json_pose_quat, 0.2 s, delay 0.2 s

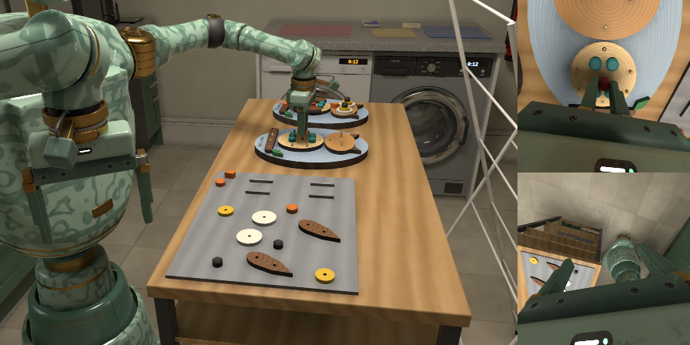R 481 -283 267, 1 0 -100, -65 -76 0, 110. L 376 566 67, 0 0 -100, 18 -98 0, 20. Base. Camera 912 -631 594, -44 77 -45, 87 49 -2
{"right": {"position": [0.481, -0.283, 0.267], "rotation": [0.001, -0.939, 0.344, -0.002], "gripper": 0.110}, "left": {"position": [0.376, 0.566, 0.067], "rotation": [0.000, 0.996, 0.091, 0.002], "gripper": 0.020}, "base": [0.000, 0.000, 0.000]}

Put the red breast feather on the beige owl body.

{"left": {"position": [0.376, 0.566, 0.062], "gripper": 0.000}}
